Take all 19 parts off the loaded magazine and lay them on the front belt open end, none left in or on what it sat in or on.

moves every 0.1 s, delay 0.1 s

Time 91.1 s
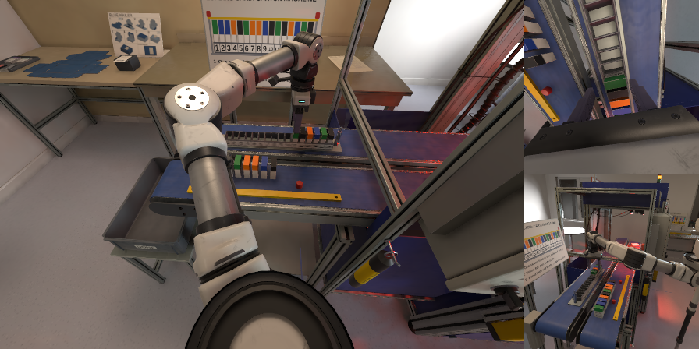C548 R527605400499600499506502600062e469552332

hold
R500509501
R500517502
R500520501
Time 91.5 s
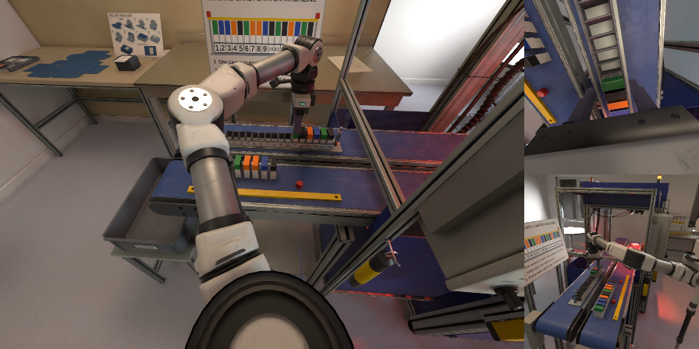C548 R527607400499600499506501600062e469552332

R500516500
R500509500
hold
hold
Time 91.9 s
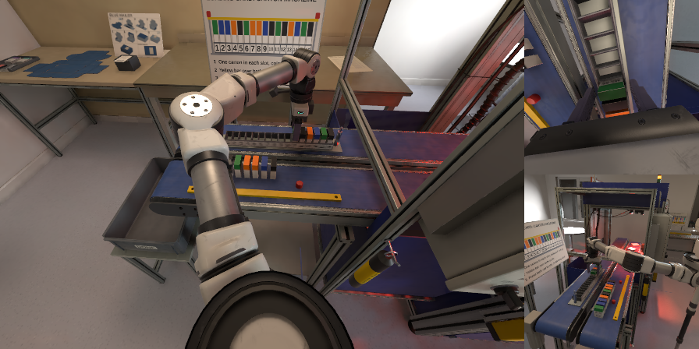C548 R527613401499600499506501600062e468555332

R500500500500500500477
hold
hold
hold
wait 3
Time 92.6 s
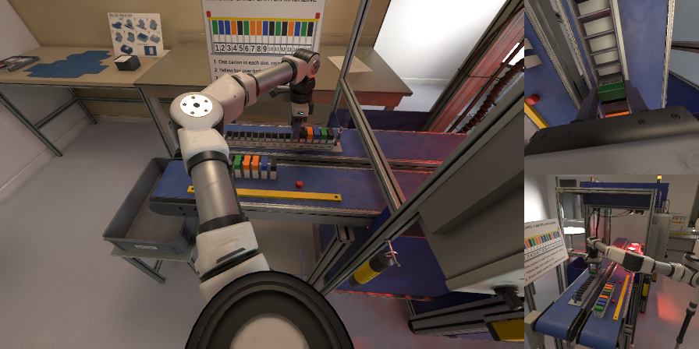C548 R527613401499600499506501600043e468555332

hold
R500500500500500500494
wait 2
R500492500
R500483500
R500475500
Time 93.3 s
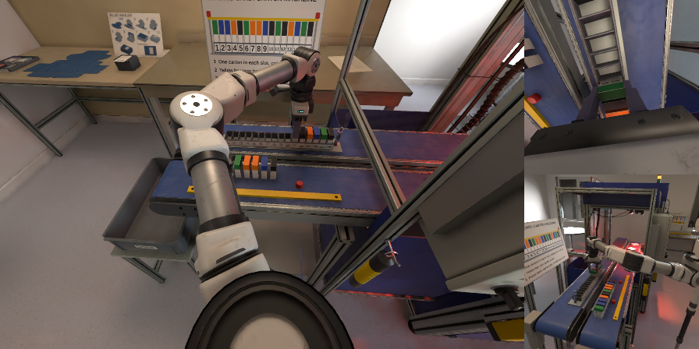C548 R527611400499600499506501600043e468555332

R499472497
R495476486
R490483473e477490487
R485494462
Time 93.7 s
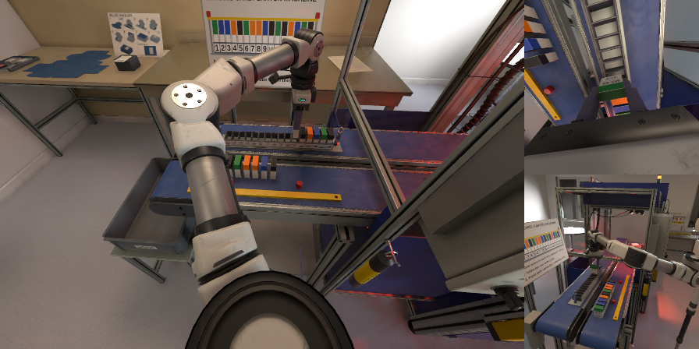C548 R526601397499600500506501600043e467549330

R483503456
R483508453499501501500
R483510453
R484515455
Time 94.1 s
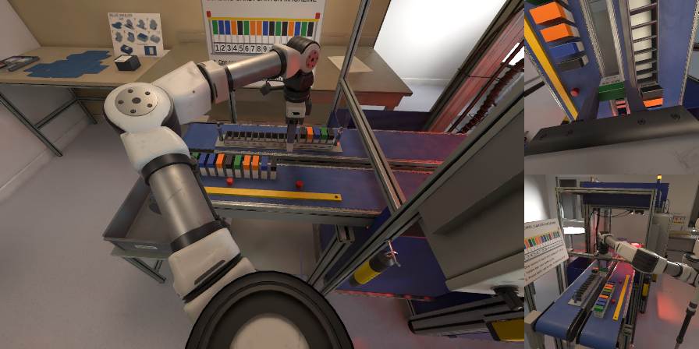C548 R518602376498600500507500600043e449546318

R485521460
R489525471
R494525483e487514495
R497520493e493513500
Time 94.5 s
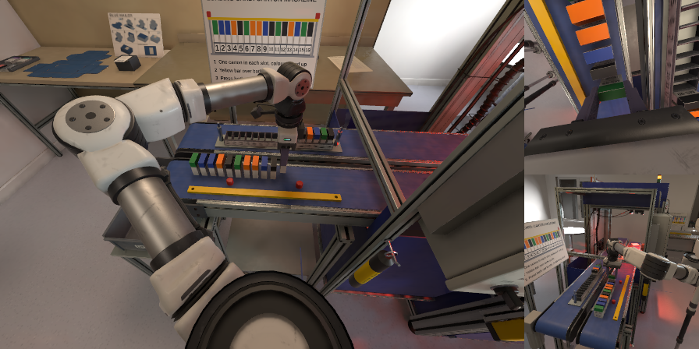C548 R514610363499600499507501600043e441547312

R499514498e498507501
R500507500
hold
hold
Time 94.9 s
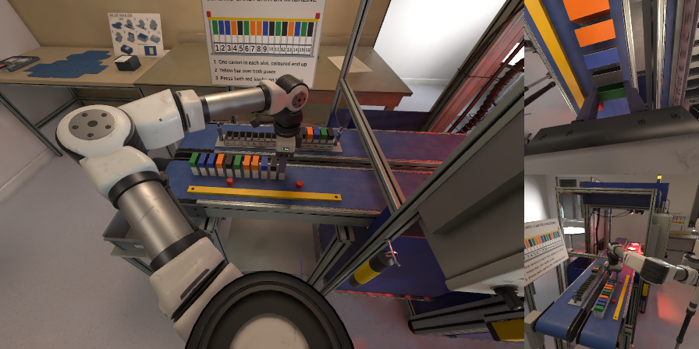C548 R513615362499600499507501600043e439550312

R500502500500500500519
hold
hold
hold
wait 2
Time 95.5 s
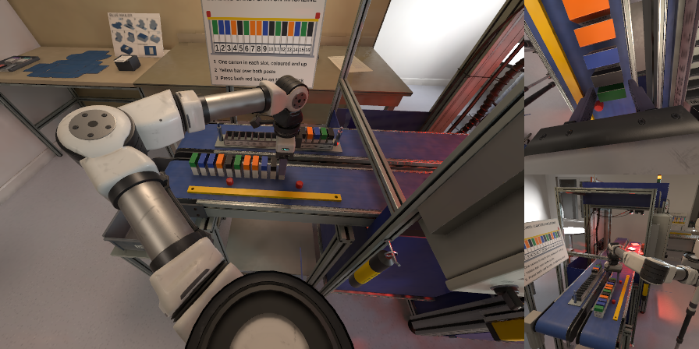C548 R513616362499600499507501600062e439550312

R500493500
R500482500
R503473505
R507470513
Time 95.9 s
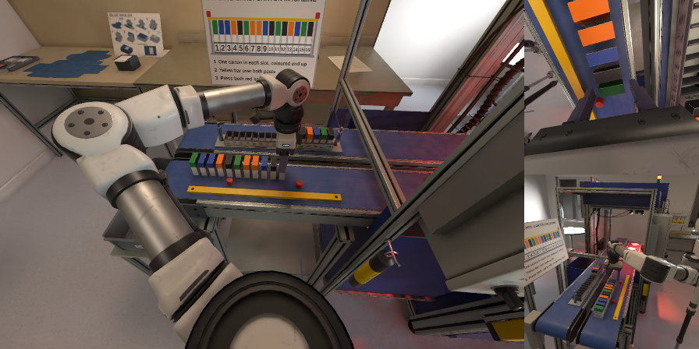C548 R513611363499600499507501600062e439549311

R514475526
R521486539
R525494547
R526498549
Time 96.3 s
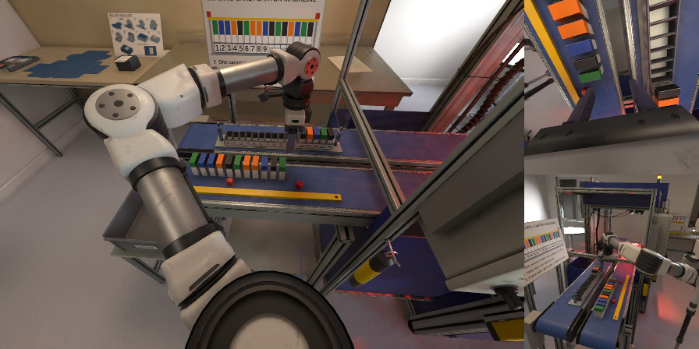C548 R520602375499600499507501600062e448545318

R525500548501499499500
R525502547
R521506539
R514512525
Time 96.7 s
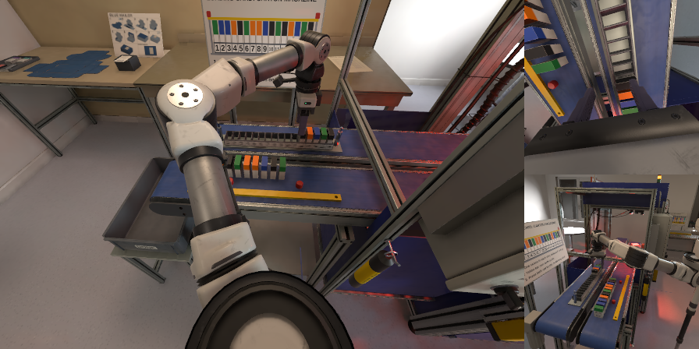C548 R532603397499600498506502600062e470550331

R506512513
R502507505
hold
hold
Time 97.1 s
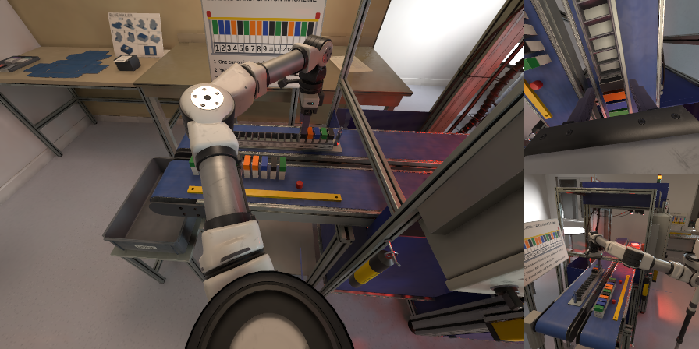C548 R533606400499600499506501600062e474552333

hold
R500508500
R500516499
R499518499
R499515500
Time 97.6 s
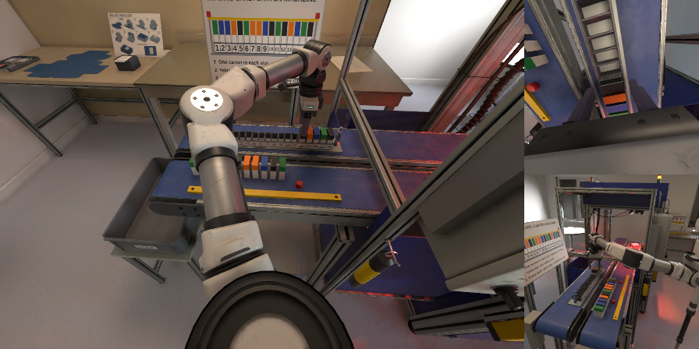C548 R533609400499600499506501600062e473553333

R500509500
hold
hold
R500500500500500500477
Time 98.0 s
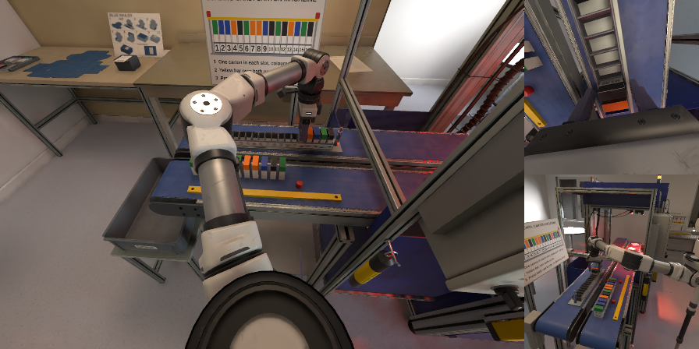C548 R533613400499600499506501600062e472555334

hold
hold
hold
hold
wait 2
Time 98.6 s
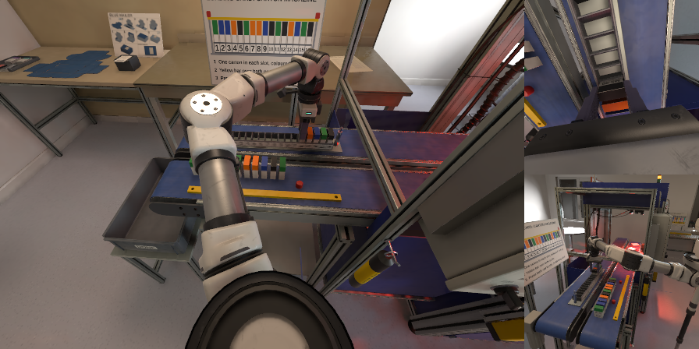C548 R533613400499600499506501600043e472555334

hold
R500500500500500500494
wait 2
R500492500
R500483500
R500475500
R499472497
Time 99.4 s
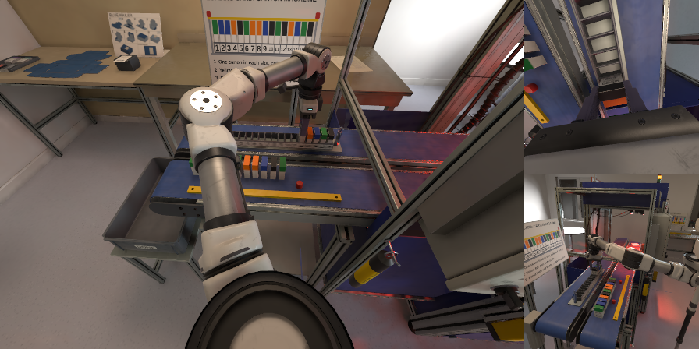C548 R533609400499600499506501600043e473554333

R495475486
R491483473e478489489
R487494462e467493484
R484503456
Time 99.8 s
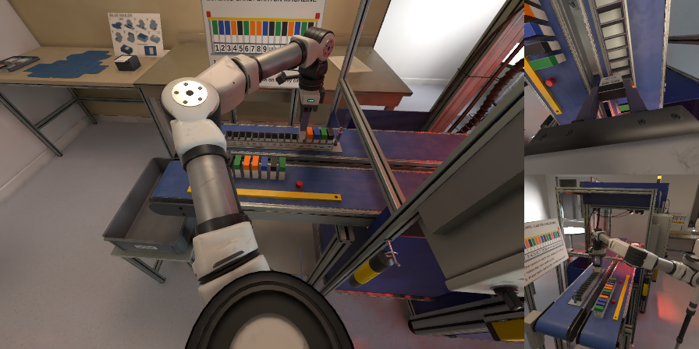C548 R530600390499600500506500600043e464548328

R483508453499500501500
R484510453
R485515455499501500500
R486521460
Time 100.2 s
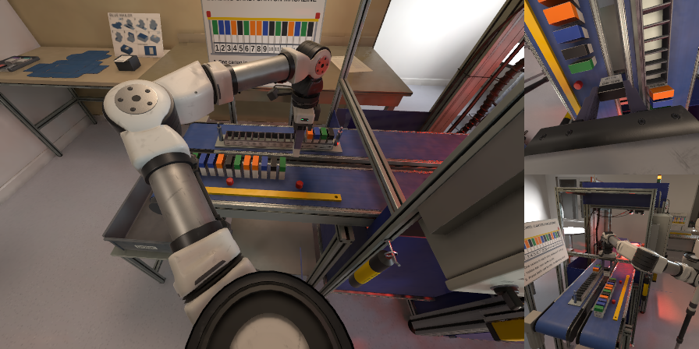C548 R524603373499600500506500600043e453545321

R490525471
R495525484
R498521494
R499514498
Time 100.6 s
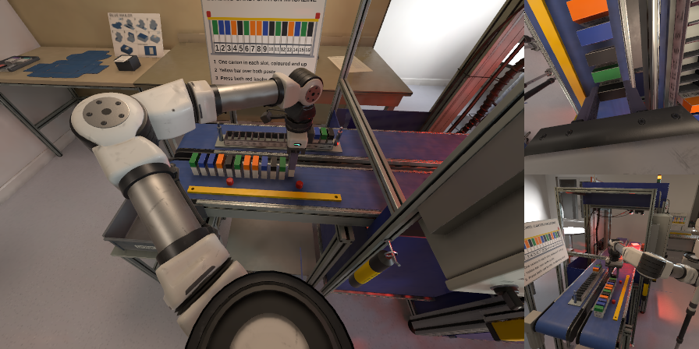C548 R520613362499600499507501600043e444547315

R500507499
R500502500
hold
hold
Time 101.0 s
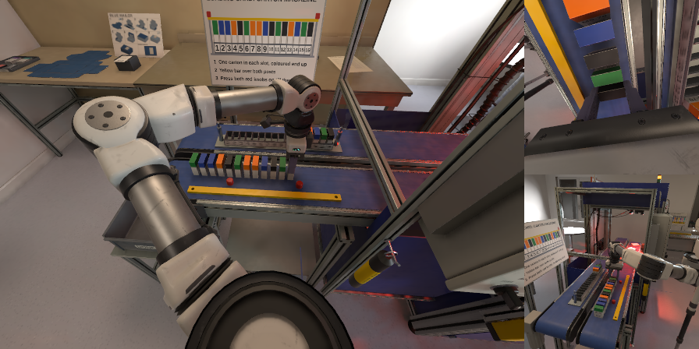C548 R520615362499600500507500600043e444549315

R500502500499500500519
hold
hold
hold
R500500500
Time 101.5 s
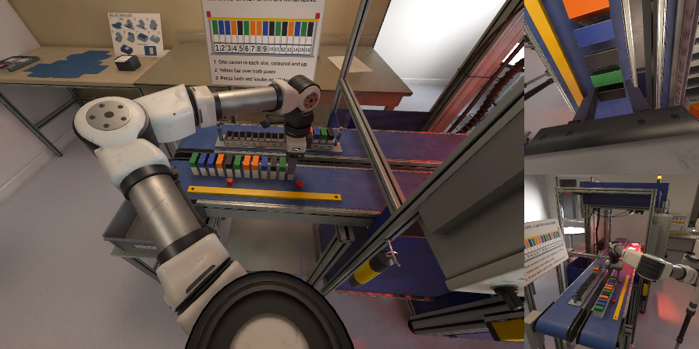C548 R520615362499600499507501600057e444549315

hold
R500493500
R500482500e500495498
R503473505e505492501
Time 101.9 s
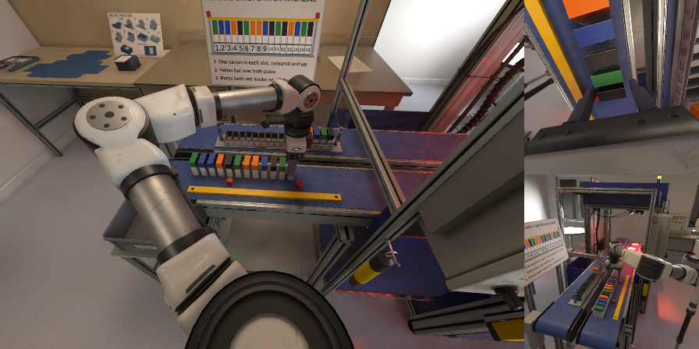C548 R520614362499600499507501600062e444548315

R507470514
R514476525
R520485538
R524494546
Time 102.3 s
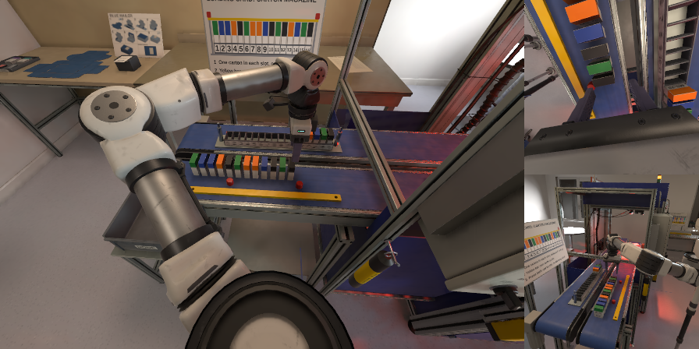C548 R523604368499600499507501600062e449545318

R525498549501499500500
R524500548
R524502547
R520506539
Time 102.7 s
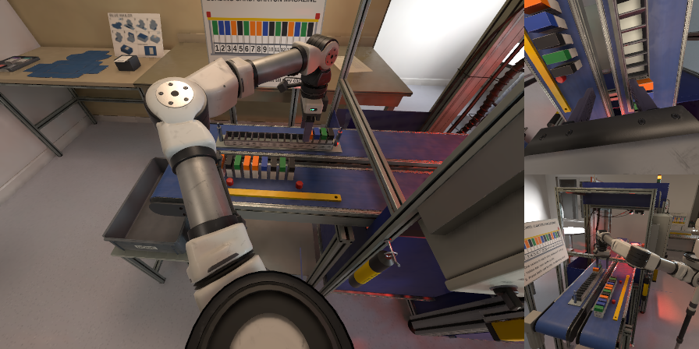C548 R533602388499600498506502600062e466548329

R513513525
R506513513
hold
hold
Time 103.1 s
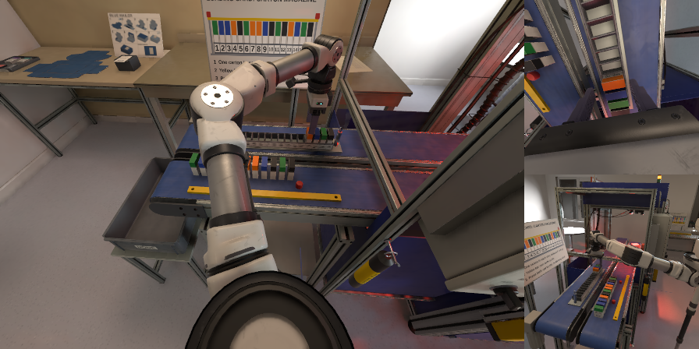C548 R539606399499600499506502600062e478552334

hold
R499508500
R500516500
R500519501
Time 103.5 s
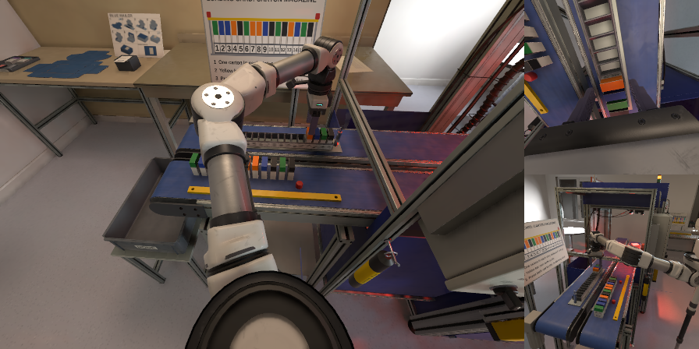C548 R539608400499600499506501600062e477554335

R500515500
R500509499
R500503500
hold
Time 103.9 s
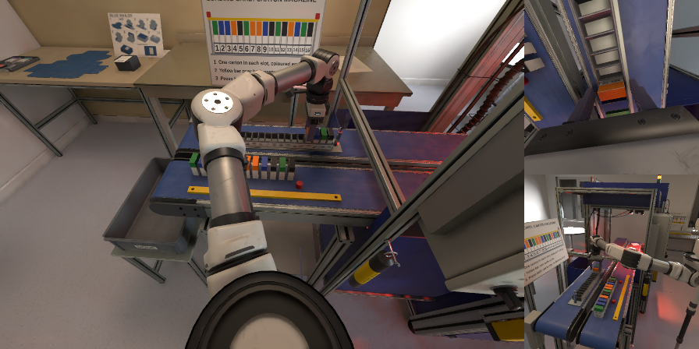C548 R539614400499600499506501600062e477555335

R500500500500500500477
hold
hold
hold
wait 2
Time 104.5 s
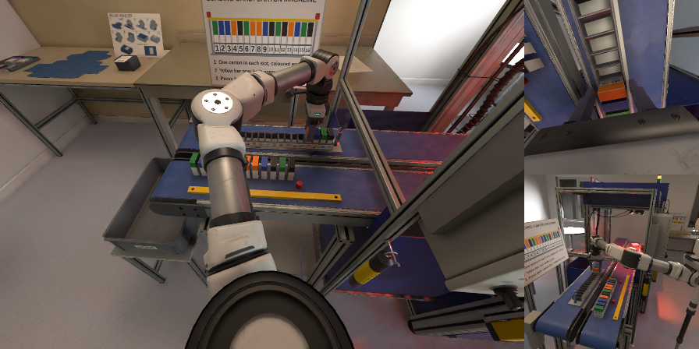C548 R539614400499600499506501600052e477555335

hold
hold
R500500500500500500494
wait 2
R500492500
R500483500
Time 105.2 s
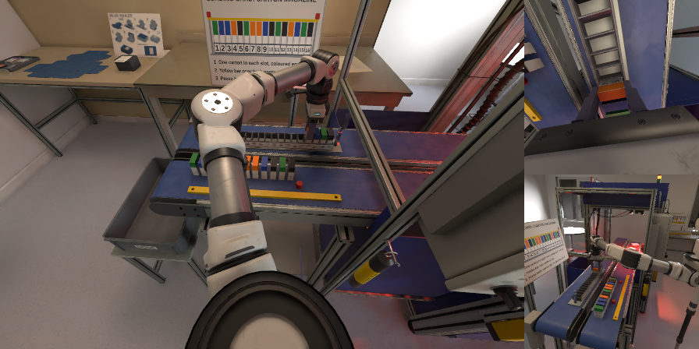C548 R539613400499600499506501600043e477555335

R500475500
R500472497
R496475486
R491483473e476490489
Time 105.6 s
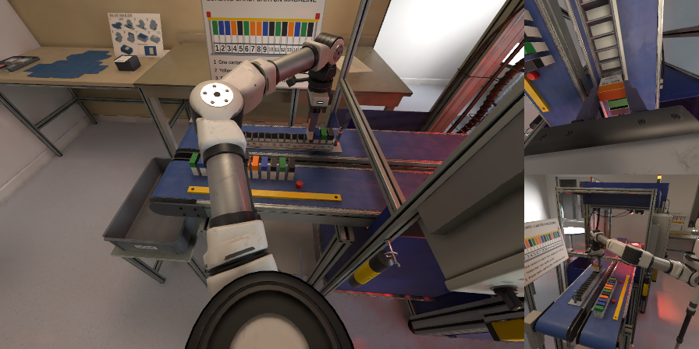C548 R539603399499600499506501600043e478551334

R487494462
R485504456
R484508453
R485510453499501500500
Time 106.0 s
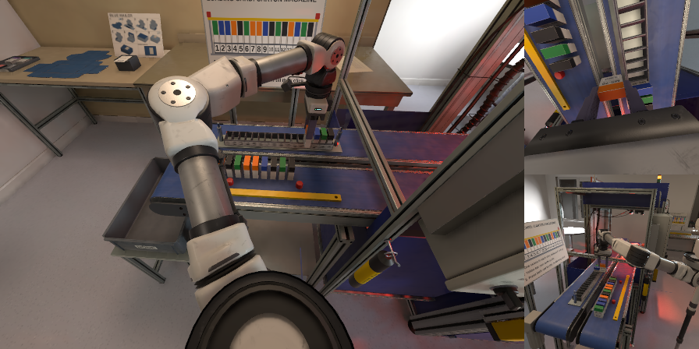C548 R534601382499600500506500600043e465547328

R485515455
R487521460
R491525472
R495525484
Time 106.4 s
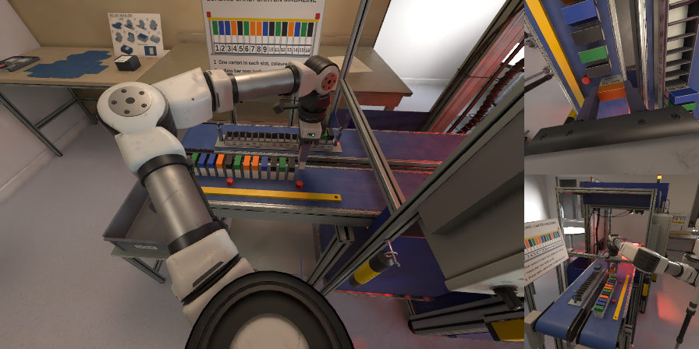C548 R528609364499600500507500600043e450546319

R498520493
R499514498
R500507500
hold
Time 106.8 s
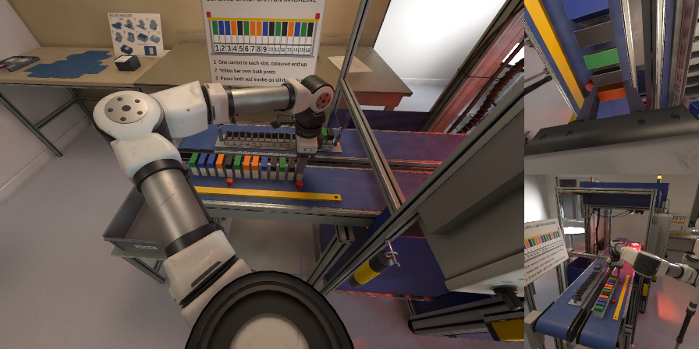C548 R527615362499600499507501600043e448549319

hold
R500501500500500500519
hold
hold
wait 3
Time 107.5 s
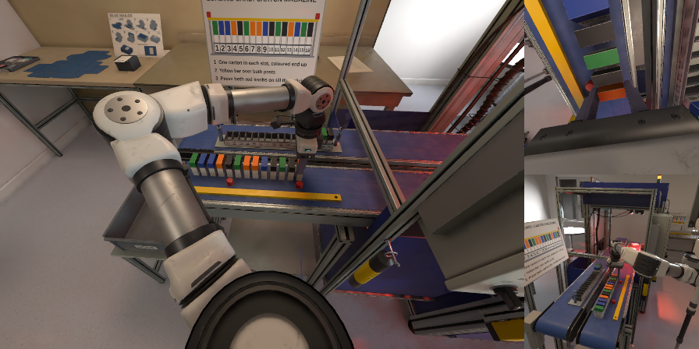C548 R527615362499600499507501600053e448549319

hold
hold
R500494500
R500483500
R503474505
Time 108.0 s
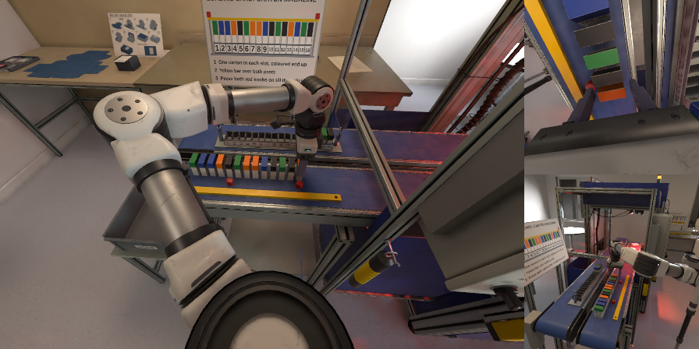C548 R527615362499600499507501600062e448548319

R507470513
R513475525e521497513
R519485539
R523494547
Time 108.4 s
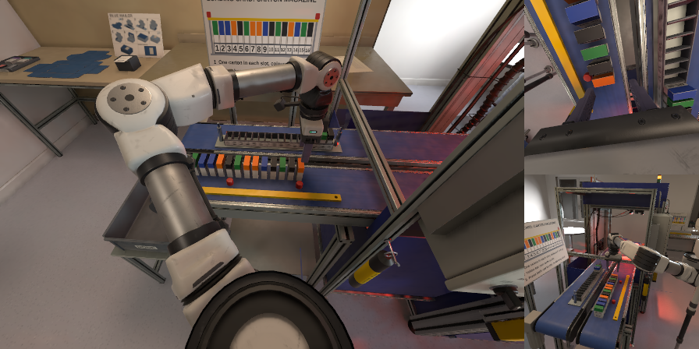C548 R531603370499600499507501600062e457545323

R524498549
R524500548
R523502547501499500500
R519507538
